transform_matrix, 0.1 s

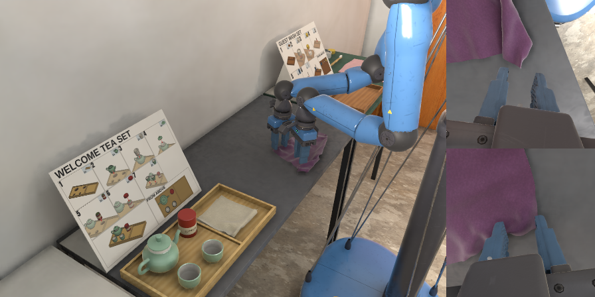R 441 43 29, 0 -1 -100, 45 89 0, 35. L 315 134 67, 0 0 -100, -77 63 0, 30. Base. Camera -131 1283 863, 47 -70 -54, -83 -56 1
right matrix: -0.891 0.454 0.003 0.441 0.454 0.891 -0.006 0.043 -0.005 -0.004 -1.000 0.029; gripper: 0.035
left matrix: -0.632 -0.775 0.001 0.315 -0.775 0.632 -0.001 0.134 0.000 -0.001 -1.000 0.067; gripper: 0.030
base: 0.000 0.000 0.000

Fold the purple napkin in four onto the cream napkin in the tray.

right matrix: -0.891 0.454 0.003 0.441 0.454 0.891 -0.005 0.043 -0.005 -0.003 -1.000 0.021
left matrix: -0.652 -0.758 0.000 0.314 -0.758 0.652 -0.001 0.132 0.000 -0.001 -1.000 0.050
